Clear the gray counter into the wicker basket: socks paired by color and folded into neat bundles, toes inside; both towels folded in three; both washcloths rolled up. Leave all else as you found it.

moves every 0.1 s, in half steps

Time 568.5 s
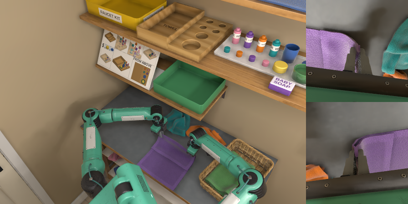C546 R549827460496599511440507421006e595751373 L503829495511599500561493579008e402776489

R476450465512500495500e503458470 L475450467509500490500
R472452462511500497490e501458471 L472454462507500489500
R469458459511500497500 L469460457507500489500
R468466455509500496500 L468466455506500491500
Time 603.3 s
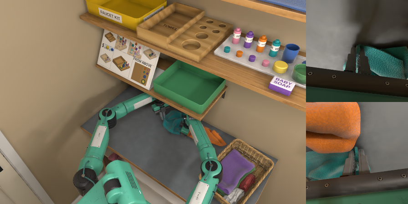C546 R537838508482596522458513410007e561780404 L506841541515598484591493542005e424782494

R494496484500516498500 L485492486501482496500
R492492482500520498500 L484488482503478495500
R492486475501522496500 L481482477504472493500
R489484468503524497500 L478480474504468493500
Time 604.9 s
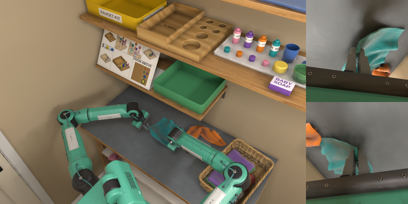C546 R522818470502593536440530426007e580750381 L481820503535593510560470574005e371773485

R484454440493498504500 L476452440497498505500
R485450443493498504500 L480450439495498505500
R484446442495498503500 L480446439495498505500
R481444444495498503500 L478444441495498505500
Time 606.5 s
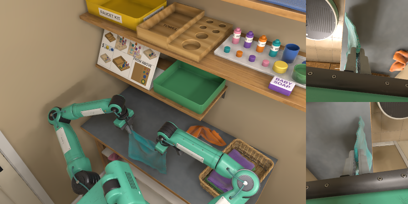C546 R504778434491598520440511421007e581729364 L462780467522598497560489579005e364760479

R501498496
hold
hold
hold
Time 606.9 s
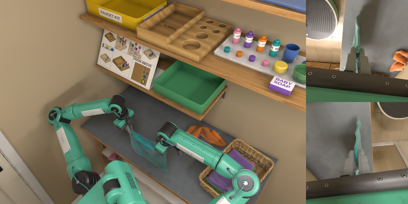C546 R504778434491598520440511421007e581729364 L462780467522598497560490579005e364760479

hold
hold
hold
hold
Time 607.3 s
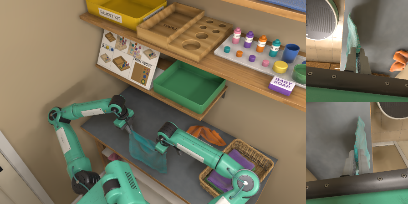C546 R504778434491598520440511421007e581729364 L462780467522598497560489579005e364760479

hold
hold
hold
hold
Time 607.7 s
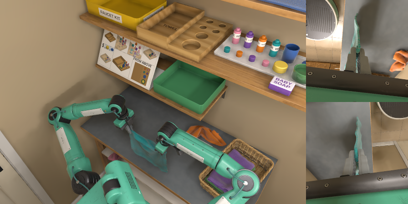C546 R504778434491598520440511421007e581729364 L462780467522598497560489579005e364760479

hold
hold
hold
hold
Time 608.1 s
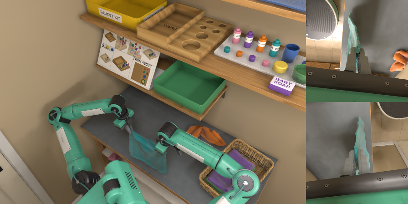C546 R504778434491598520440511421007e581729364 L462780467522598497560489579005e364760479

hold
hold
hold
hold
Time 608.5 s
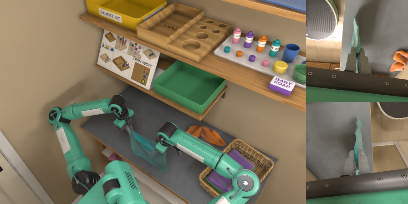C546 R504778434491598520440511421007e581729364 L462780467522598497560489579005e364760479

hold
hold
hold
hold
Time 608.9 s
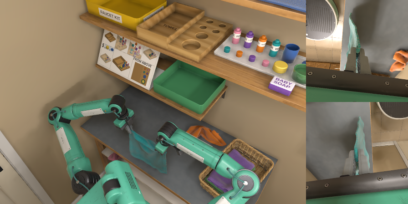C546 R504778434491598520440511421007e581729364 L462780467522598497560489579005e364760479

hold
hold
hold
hold
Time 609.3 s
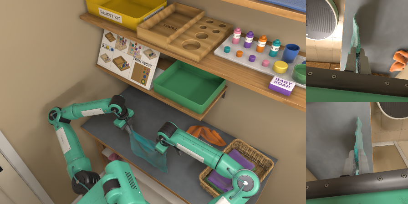C546 R504778434491598520440511421007e581729364 L462780467522598497560489579005e364760479

hold
hold
hold
hold
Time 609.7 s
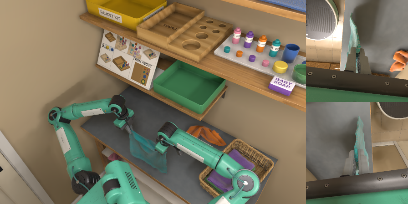C546 R504778434491598520440511421007e581729364 L462780467522598497560489579005e364760479

R501500494 L499498498500500502500
R504502493 L496500499
R506502491498500500500 L494502500501500502500
R506502491 L491502502
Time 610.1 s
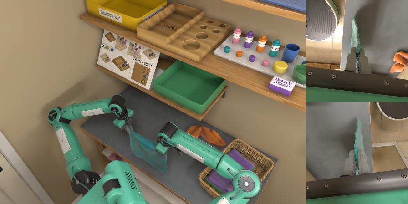C546 R505779433492598519440510421007e581729363 L461781467520598497560490579005e364761479

R504502491499500498500 L492502500501500502500
R504502491 L494502500
R506502491 L494502500501500502500
R500498498 L501498496500500500500
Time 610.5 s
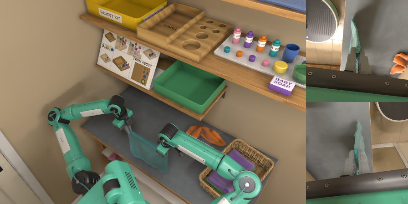C546 R506779432492598519440510421007e582729362 L459781468520598498561490579005e363761479

L503496495500500500500
L500496498
hold
hold
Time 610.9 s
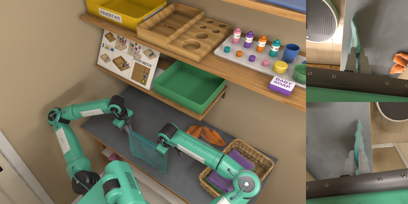C546 R506779433492598518440510421007e581729363 L460781468520598498561490579005e363761479

hold
hold
hold
hold
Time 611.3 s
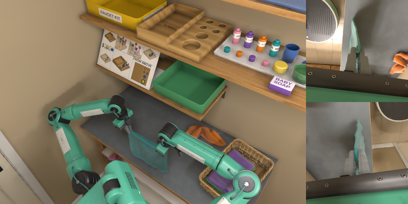C546 R506779433493598518440510421007e581729363 L460781468520598498561490579005e363761479

hold
hold
hold
hold
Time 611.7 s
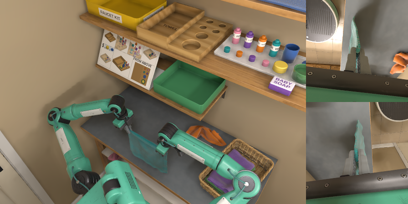C546 R506779433493598518440510421007e581729363 L460781468520598498561490579005e363761479

hold
hold
hold
hold
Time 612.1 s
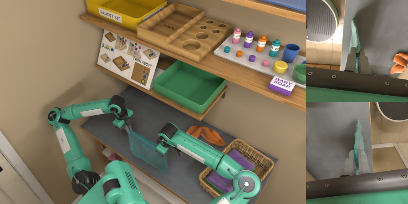C546 R506779433493598518440510421007e581729363 L460781468520598498561490579005e363761479

hold
hold
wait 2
R501500496 L500500498501498502500
R502514499500500498500 L502512500
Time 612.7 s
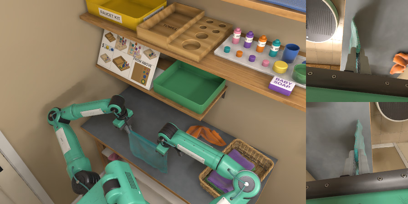C546 R506779433493598518440510421007e582729363 L460781468520598498560490579005e363761479

R505528503 L505526503502500500500
R508538508501500496500 L508538508504500499500
R511542513501502494500 L511542513
R519544521503502495500 L517544523504500499500
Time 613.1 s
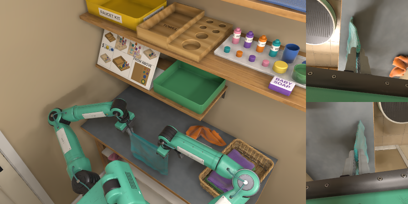C546 R507787435496598519440512421007e582732365 L461789470519598500560488579005e363764480

R526544529505500495500 L523542531507500498500
R532540535507500496500 L530540536507500496500
R535540540507500496500 L535536542508500494500
R537538542505500495500e505520514 L536536544507498496500e516506510
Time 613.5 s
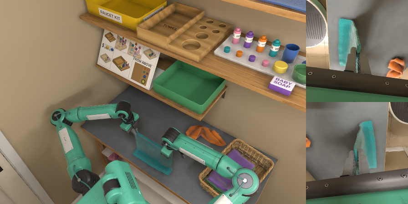C546 R514797443499597523440518422007e584737368 L468799479522597505560483578005e365767482

R535538542505500495500e503520513 L534536544507498496500e518504511
R533538539505500495500e502522515 L533538541505500495500
R532540537505500495500 L531538541505500497500
R532540537505500495500 L531540541507500498500
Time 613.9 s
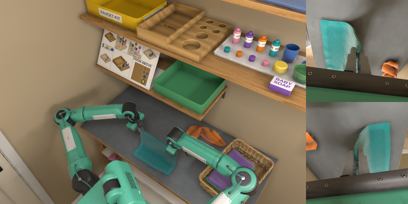C546 R521806453502596526441522423007e584742371 L475808488525597508559479578005e369769484

R532540535 L532540539507500498500
R532542535503500497500 L530538538507498498500
R532540537503500495500 L530538538
R532538537503500495500 L532538539505500497500
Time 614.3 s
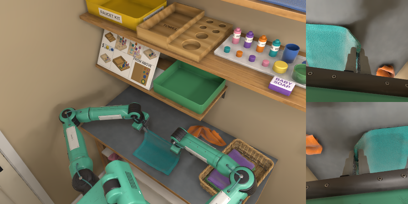C546 R527814461504596528441525423007e584748375 L481816496526596511559475577005e375772487

R532538537503500495500 L531536541505500497500
R532538537 L531534541504498499500e532506512
R534536537502502499500 L531534541504498499500
R535536540503502497500 L533534541
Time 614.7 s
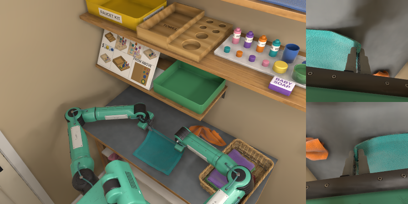C546 R534823470506595529442528423007e584754379 L488825506527595514558473577005e381774489

R533536539 L531534541504500501500
R531532534499500498500 L528532538
R528530530499502498500e486518521 L527528532504498501500
R523524524501502496500e487516519 L522522526504498501500
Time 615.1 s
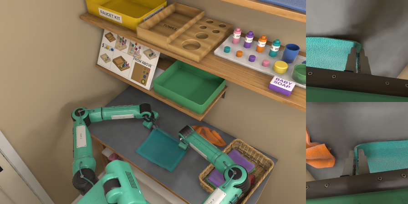C546 R541831479508595529442528424007e582760384 L494833514526595515558472576005e388777492

R518518519501500496500e489518518 L516516520
R510510509 L508508510502498500500
hold
L499496498502500500500
